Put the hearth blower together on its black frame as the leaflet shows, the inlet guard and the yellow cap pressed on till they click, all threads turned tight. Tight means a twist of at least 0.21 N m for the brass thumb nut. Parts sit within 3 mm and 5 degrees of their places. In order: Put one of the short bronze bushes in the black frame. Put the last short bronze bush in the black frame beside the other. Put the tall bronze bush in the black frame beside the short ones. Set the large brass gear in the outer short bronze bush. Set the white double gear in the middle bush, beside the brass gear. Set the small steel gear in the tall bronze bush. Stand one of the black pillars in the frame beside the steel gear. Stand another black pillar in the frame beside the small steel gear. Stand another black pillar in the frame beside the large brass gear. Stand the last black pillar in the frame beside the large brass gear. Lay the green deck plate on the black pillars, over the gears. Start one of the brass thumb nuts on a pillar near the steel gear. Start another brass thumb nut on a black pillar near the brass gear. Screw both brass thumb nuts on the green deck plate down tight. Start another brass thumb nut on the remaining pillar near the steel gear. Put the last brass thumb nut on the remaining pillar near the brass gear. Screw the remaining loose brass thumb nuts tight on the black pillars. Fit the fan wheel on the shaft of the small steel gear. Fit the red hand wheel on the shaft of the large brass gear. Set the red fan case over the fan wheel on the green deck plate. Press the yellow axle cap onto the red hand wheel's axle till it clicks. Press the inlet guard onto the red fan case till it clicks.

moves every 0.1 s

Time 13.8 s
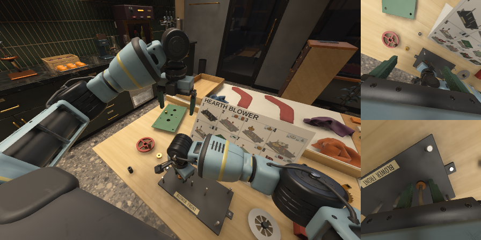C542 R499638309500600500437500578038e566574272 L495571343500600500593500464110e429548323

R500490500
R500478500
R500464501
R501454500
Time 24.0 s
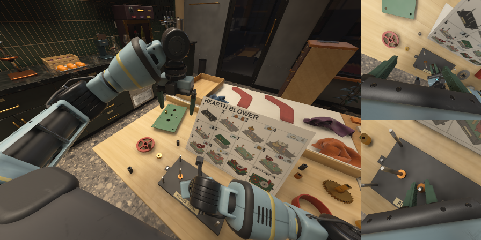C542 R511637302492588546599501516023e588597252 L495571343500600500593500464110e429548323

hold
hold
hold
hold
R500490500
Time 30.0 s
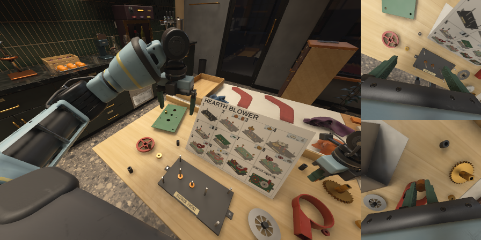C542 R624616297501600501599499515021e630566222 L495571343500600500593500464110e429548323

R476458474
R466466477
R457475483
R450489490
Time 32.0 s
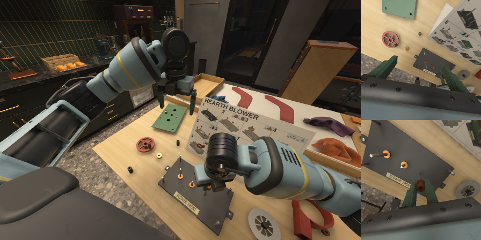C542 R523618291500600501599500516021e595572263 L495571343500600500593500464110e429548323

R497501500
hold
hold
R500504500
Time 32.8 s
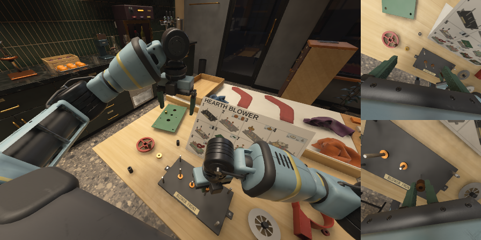C542 R523623291500600500599500516021e594575262 L495571343500600500593500464110e429548323

R500526500
R500530500
R500528500
R500521499
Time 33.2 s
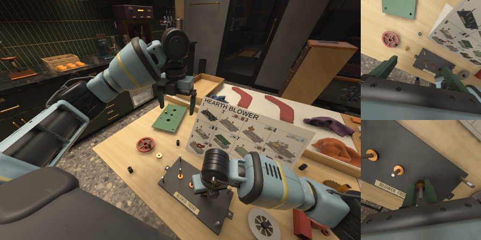C542 R523634291500600500599500516021e594580260 L495571343500600500593500464110e429548323

R500512500
R500506500
hold
hold
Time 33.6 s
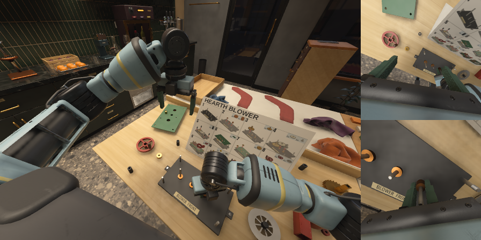C542 R523637291500600500599500516021e594582259 L495571343500600500593500464110e429548323

R500501500500500500517
hold
hold
hold
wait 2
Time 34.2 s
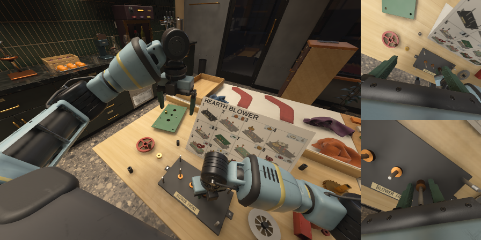C542 R523638291500600500599500516038e594582259 L495571343500600500593500464110e429548323

R500488500
R500475500
R501461500
R504453498
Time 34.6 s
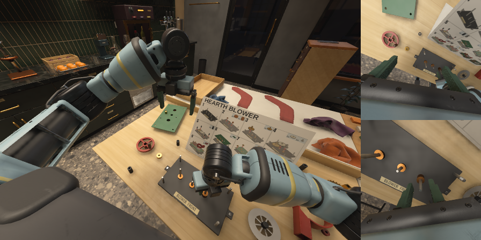C542 R524625291500600500599500516038e594578261 L495571343500600500593500464110e429548323

R518457495
R534470491
R548485488
R554496486
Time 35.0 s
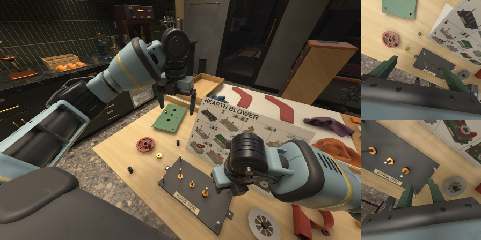C542 R539614287500600501599500516038e606571255 L495571343500600500593500464110e429548323

R555501485
R555501486499501500500
R555501486e536489454
R555502486
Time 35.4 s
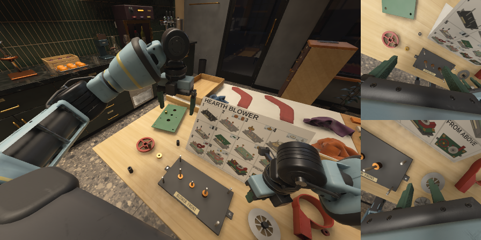C542 R563615281500600500599500515038e623568237 L495571343500600500593500464110e429548323

R555501485
R555501485500501500500
R555501486
R555501486
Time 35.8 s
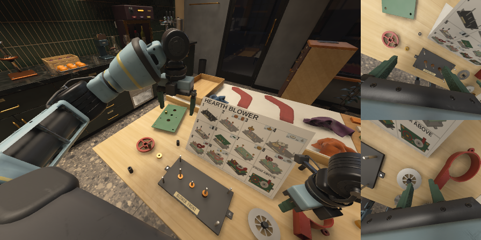C542 R587615274499600500599501514038e633563215 L495571343500600500593500464110e429548323

R556501487
R555501490500501499500
R554503501
R554505512
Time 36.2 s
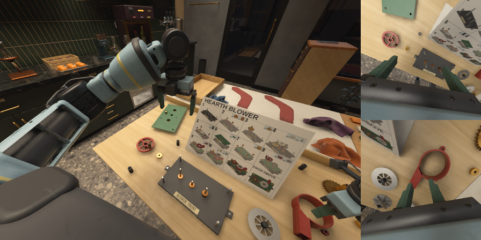C542 R610616273500600500599500513038e636559200 L495571343500600500593500464110e429548323

R552506520e500497505
R551506523500501500500
R551505525
R551506524
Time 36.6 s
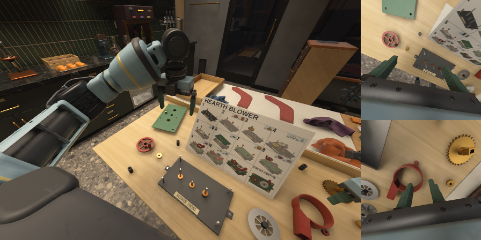C542 R633619282499600500599501512038e636559204 L495571343500600500593500464110e429548323

R551506525
R550506525500501499500
R548506524
R545506523
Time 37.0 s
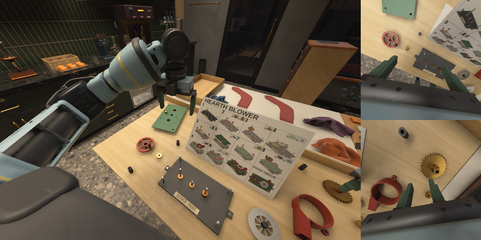C542 R654622292499600500599501511038e633561217 L495571343500600500593500464110e429548323

R535506518
R523507512
R512506507
hold
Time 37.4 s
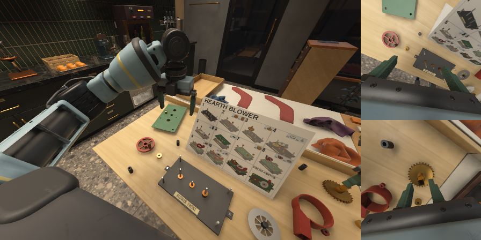C542 R663624296499600500599501511038e629562228 L495571343500600500593500464110e429548323

hold
hold
hold
hold
R500509499500502500500
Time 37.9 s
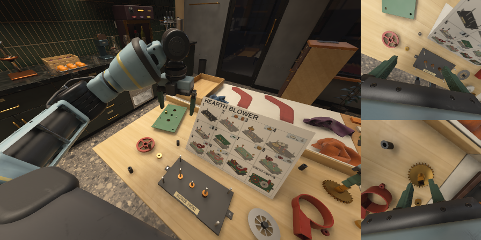C542 R663624297500600500599500511038e629562228 L495571343500600500593500464110e429548323

R500519497500503500500
R500522498
R500518500
R500510501
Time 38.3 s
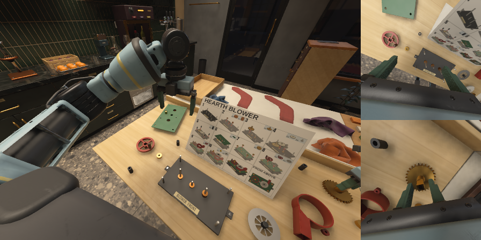C542 R663632296500600500600500509038e628565228 L495571343500600500593500464110e429548323

hold
hold
R500500499500500500462
hold
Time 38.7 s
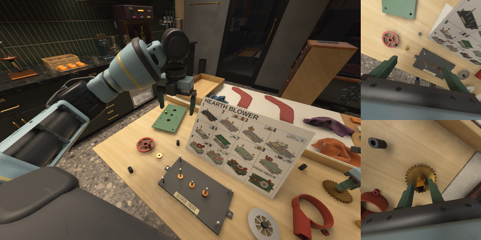C542 R663633296500600500600500509028e628566228 L495571343500600500593500464110e429548323

hold
hold
hold
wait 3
R499490500 L492504500e490498499
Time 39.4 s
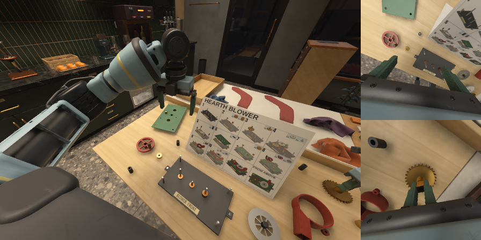C542 R663633296500600500600500509016e628566228 L495571343500600500593500464110e429548323

R496479499 L483509500e477495497
R484469494 L470514500e463491494
R469467487 L461519499e454489490
R459475481 L456522499e451490486
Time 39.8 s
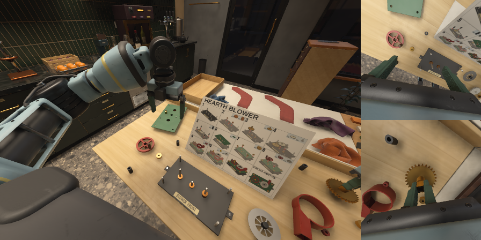C542 R656623293500600500600500509016e632562220 L484577343500600500593500464110e414545320

R453486479 L455522499e455497484
R450494478500499501500 L456523499e457506482
R449495477 L455524499
R450493477500499500500e504494478 L455524499
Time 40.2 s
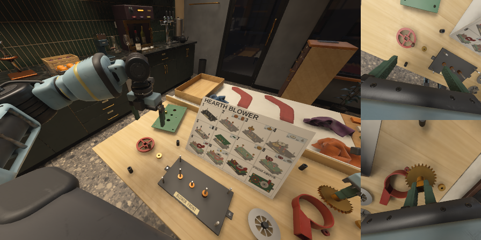C542 R635619284500600500600500510016e635560206 L465587342500600500593500464110e395546313

R450494478e503494483 L455523499
R450494479e502495487 L457522499
R448495480499499501500 L459521500
R447493486 L468516500
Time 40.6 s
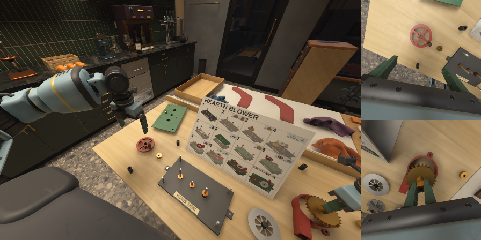C542 R614617274501600500599499511016e636558200 L447597342500600500593500464110e381549303

R446494494500499501500 L479512499
R446494505 L490506500
R447494512
R447494517500499500500
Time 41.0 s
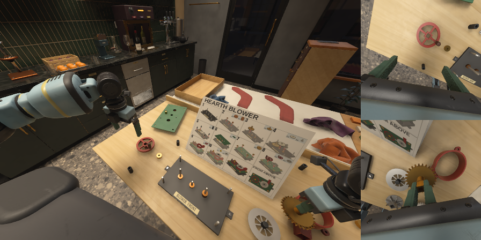C542 R592615275500600500599500511016e634562211 L441600342500600500593500464110e377550299

R447494519e485507548
R448494519e481505549
R448493519500499501500e478506548
R449494518e474506547
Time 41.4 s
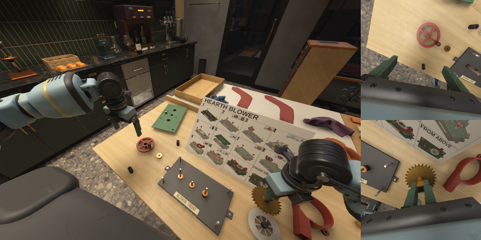C542 R569613283500600500599500513016e626565232 L441600342500600500593500464110e377550299

R449493519e470504546
R449492519501499500500e467502544
R448493519e464501542
R448494519e461500540
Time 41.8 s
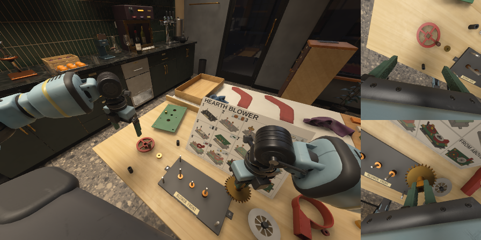C542 R550611290500600500599500514016e612567251 L441600342500600500593500464110e377550299

R449493519
R449493518500499500500
R449493518e458485531
R449494519e457481528
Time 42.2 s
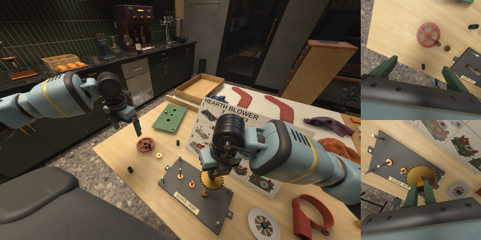C542 R525609299500600500599500515016e594564266 L441600342500600500593500464110e377550299

R450493519501499501500e455487524
R450493518e453493520
R453494517
R465500513500499500500
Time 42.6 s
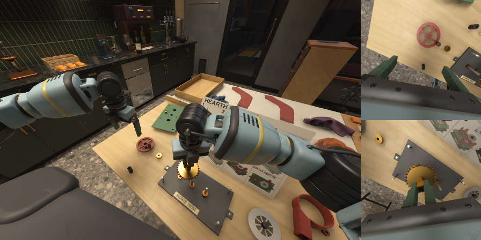C542 R504606307500600500599500516016e574560274 L441599342500600500593500464110e377550299

R481506507
R493505503
R499501501
hold
